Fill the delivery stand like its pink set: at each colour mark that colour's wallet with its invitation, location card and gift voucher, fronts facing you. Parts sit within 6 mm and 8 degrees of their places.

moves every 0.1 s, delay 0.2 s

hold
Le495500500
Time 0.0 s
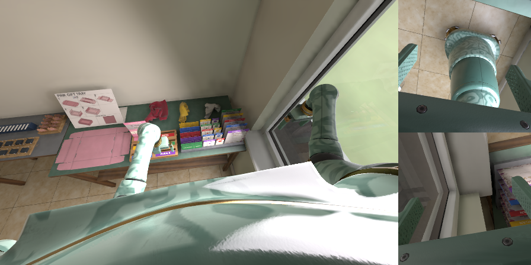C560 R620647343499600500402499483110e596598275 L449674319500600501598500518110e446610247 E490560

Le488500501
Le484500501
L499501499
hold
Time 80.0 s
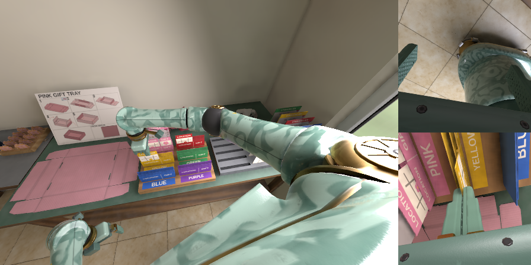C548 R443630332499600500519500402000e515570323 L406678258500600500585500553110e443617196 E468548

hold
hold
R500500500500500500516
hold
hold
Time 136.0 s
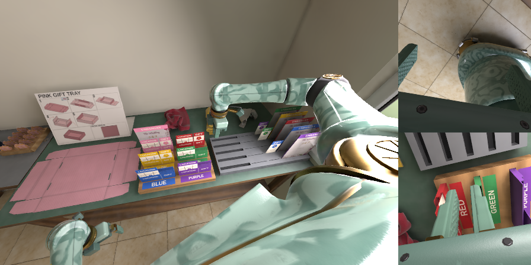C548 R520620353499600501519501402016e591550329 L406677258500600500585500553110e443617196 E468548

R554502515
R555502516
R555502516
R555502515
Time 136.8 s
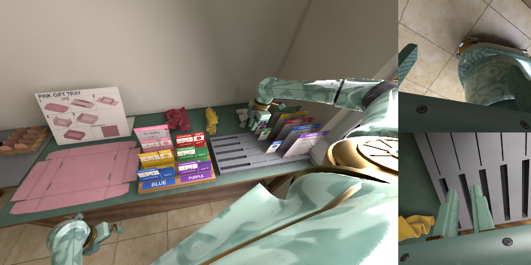C548 R569621367499600500519501402016e612543312 L405677258500600500585500553110e443617196 E468548

R542504512
R529505508
R516507504
R507505502
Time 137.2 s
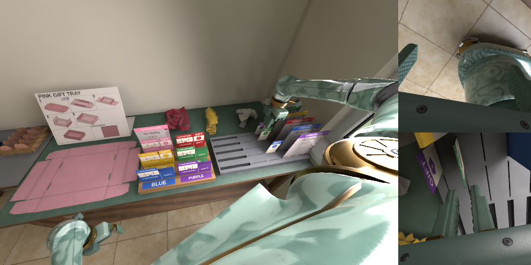C548 R590623373499600500519500402016e615542309 L405677258500600500585500553110e443617196 E468548

hold
hold
hold
hold
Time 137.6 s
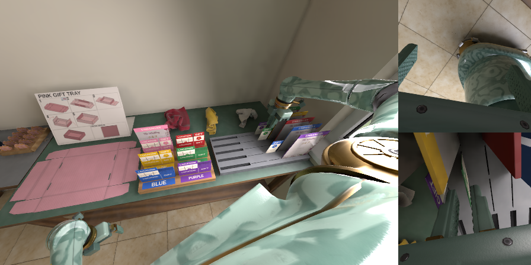C548 R594625374499600500519501402016e614542310 L406677258500600500585500553110e443617196 E468548

hold
R499500500
hold
R499500500
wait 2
R500507500
R500513500
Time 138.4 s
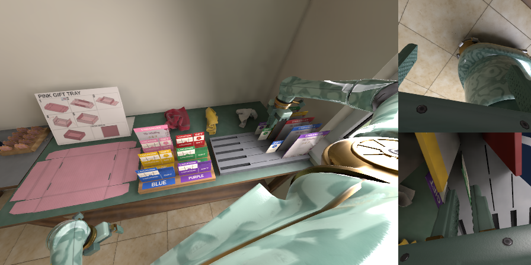C548 R594625375500600501519501402016e614543310 L406677258500600500585500553110e443617196 E468548

R500516500
R499516500
R500512500
R500507499
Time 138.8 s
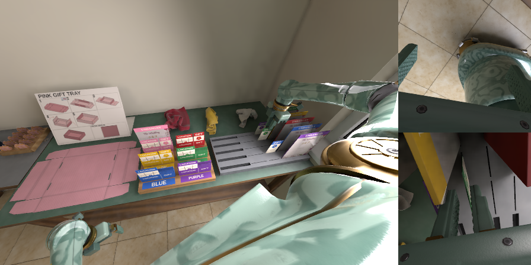C548 R594628375500600501519501402016e613544311 L406677258500600500585500553110e443617196 E468548

hold
hold
R500500500
R500500500500500500484
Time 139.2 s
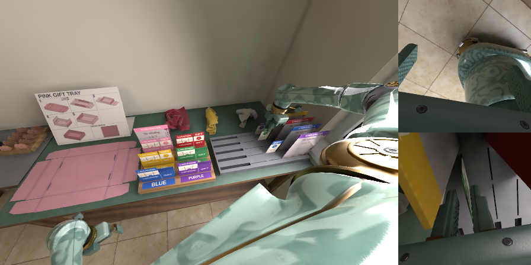C548 R594633375500600501519501402016e612545312 L405677258500600500585500553110e443617196 E468548

hold
R500500500
hold
R500494500
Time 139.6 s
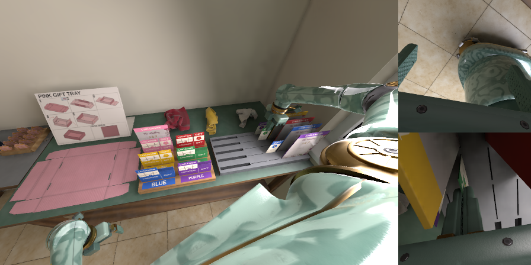C548 R594633375500600500519501402000e612545312 L405677258500600500585500553110e443617196 E468548

R500483500
R498471499
R494463497
R483464493500500501500
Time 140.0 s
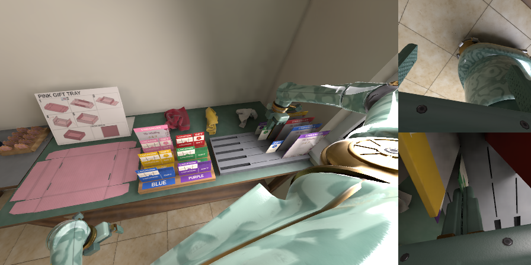C548 R594631375500600500519500402000e613544311 L405677258500600500585500553110e443617196 E468548

R469469489499500503500
R458475485498500505500
R452482483498500507500
R449486482498500509500
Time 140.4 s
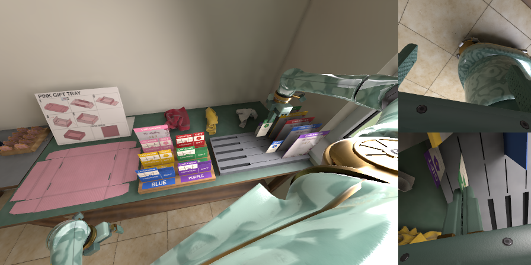C548 R587615372498600501519501402000e616540308 L405677258500600500585500553110e443617196 E468548

R447489481498500509500
R448492481498500508500
R448493482498500507500
R449494482499500506500
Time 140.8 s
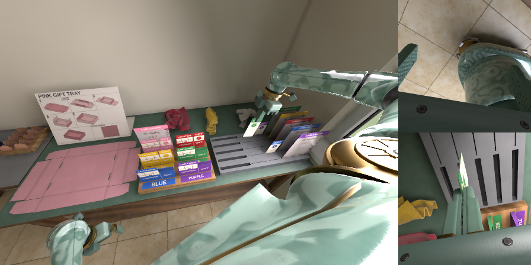C548 R566608365487599498518501402000e616540308 L405677258500600500585500553110e443617196 E468548

R449495482e488504516
R450495482499500502500e484503519
R450494482
R450496481
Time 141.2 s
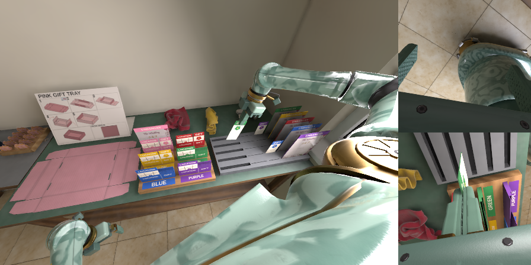C548 R545605357480598497518501402000e612542313 L405678258500600500585500553110e443617196 E468548

R450497482
R454498484
R460498485
R469501489
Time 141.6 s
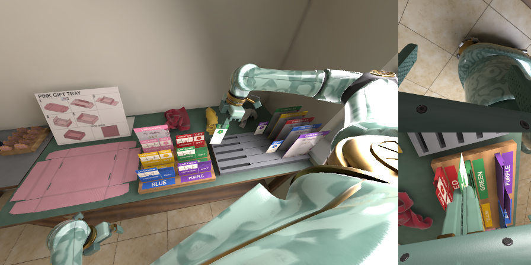C548 R523603349479598497518500402000e602544323 L405677258500600500585500553110e443617196 E468548

R481504493
R491505496
hold
hold
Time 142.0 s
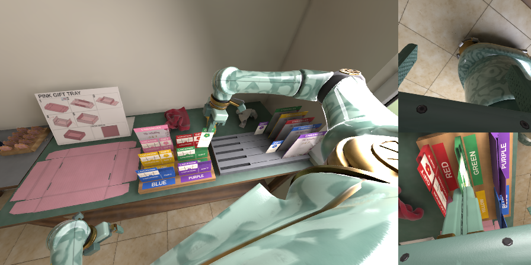C548 R510604345479598496518500402000e592546329 L406678258500600500585500553110e443617196 E468548

hold
hold
R500507500
R500514500
R500517500
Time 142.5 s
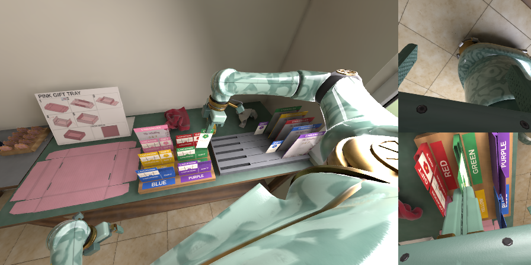C548 R509604344479598496518500402000e592547329 L406677258500600500585500553110e443617196 E468548

R499515500501500500500
R499513502
R499511504
R500510503
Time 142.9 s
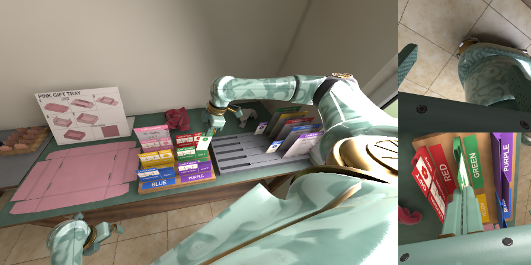C548 R509610344479598497518501402000e591549329 L405677258500600500585500553110e443617196 E468548

R501509501
R503507500
R505506500
R503506500
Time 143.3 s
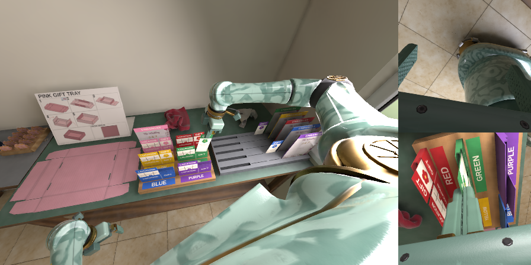C548 R509615346479598497518501402000e590551329 L406677258500600500585500553110e443617196 E468548

R499507499500500498500e495499503
R492513497501500492500
R486520497503500486500
R485526497503500486500
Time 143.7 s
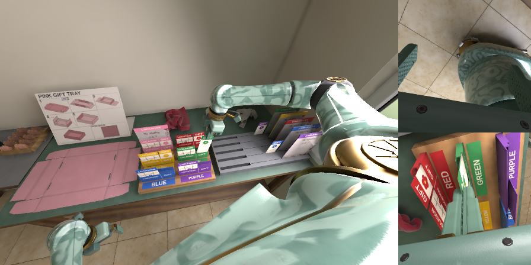C548 R510617346480598497518501402000e590551329 L405677258500600500585500553110e443617196 E468548

R488528497502500489500
R494523498
R499516499
R500508499501500500500
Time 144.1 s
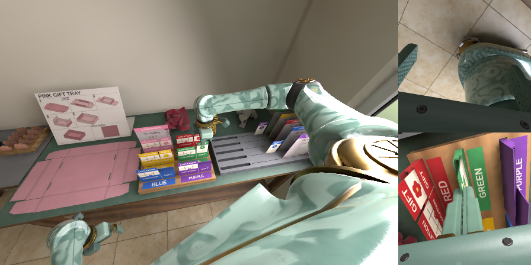C548 R504627344498600500518500402000e576555335 L406678258500600500585500553110e443617196 E468548

R500503499
hold
hold
R500500500500500500516
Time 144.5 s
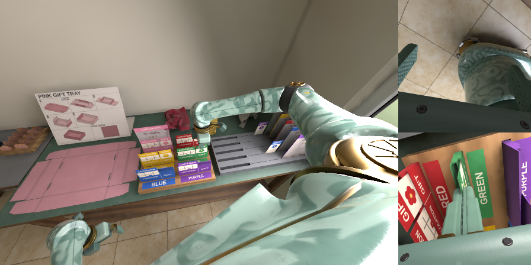C548 R504632344499600501518501402000e574557335 L405677258500600500585500553110e443617196 E468548

hold
R500500500
hold
R500498500
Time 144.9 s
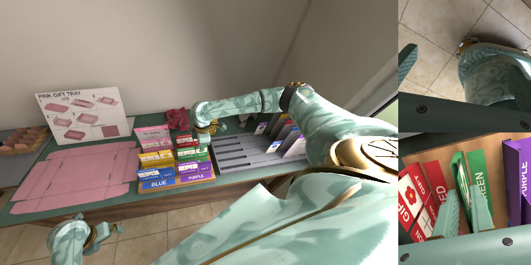C548 R504632344499600501518501402016e574557335 L405678258500600500585500553110e443617196 E468548

R500490500
R502482500
R509482500
R518486501
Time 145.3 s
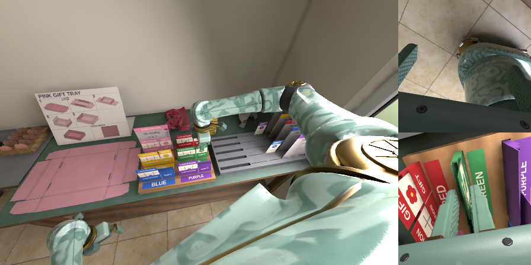C548 R504630344499600501518501402016e574557335 L406678258500600500585500553110e443617196 E468548

R533491502
R546493503
R554496503
R554498504
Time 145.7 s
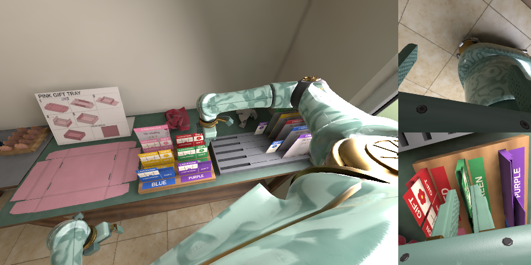C548 R511624345499600501518501402016e582553333 L406678258500600500585500553110e443617196 E468548

R554499504
R554499504
R554499504
R553499504
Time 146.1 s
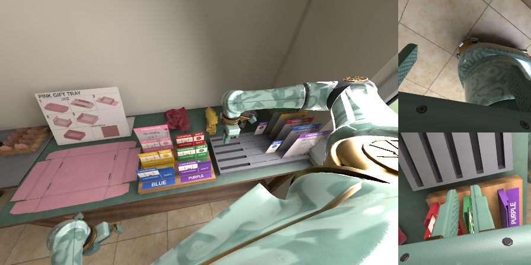C548 R531622347499600501518501402016e601548323 L405678258500600500585500553110e443617196 E468548

R554500504
R555500504
R554501504
R554501504
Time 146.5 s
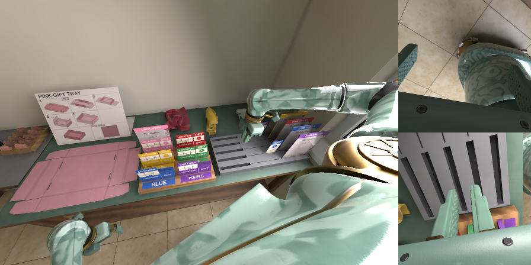C548 R557622349499600501518501402016e614542310 L405678258500600500585500553110e443617196 E468548

R554501504e515493475
R553502504e511493478
R547503503e508494483
R540504502e505497489
